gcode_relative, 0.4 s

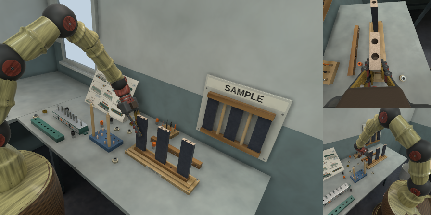R 580 -232 155, -11 -57 -82, -98 20 -1, 15. Base. Camera -219 -688 812, 80 35 -48, 44 -89 9

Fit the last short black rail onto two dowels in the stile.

G91 G1 X-0.2 Y-0.5 Z-4.6 A0.0 B0.0 C0.0 S0.0
